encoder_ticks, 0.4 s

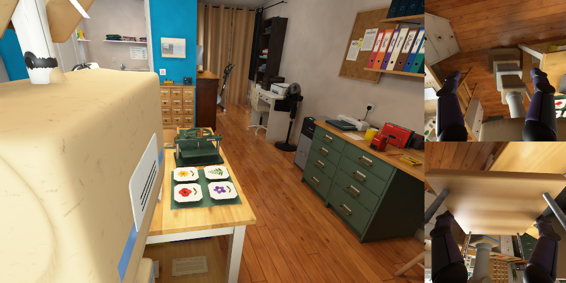R joints 98 58 -118 91 -74 25 -105, 309 -394 980, -26 25 -93, -69 -72 0, 126, tips 0 -81 142, 0 81 142. L joints 124 10 -104 90 -83 33 -102, 389 127 1183, 0 0 -100, 0 -100 0, 126, tips 0 75 146, 0 -74 147. Torso joints 615. Base. Camera -212 332 1464, -7 -91 -41, -100 6 5
3168,2709,704,3082,1204,2327,851,126,0,-81,142,0,81,142,3458,2164,863,3070,1107,2423,882,126,0,75,146,0,-74,147,615,0,0,2048

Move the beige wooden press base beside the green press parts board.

3276,2752,710,3083,1185,2384,1081,126,0,-58,150,0,47,151,3457,2165,864,3071,1107,2422,883,126,0,75,146,0,-74,147,616,0,0,2048
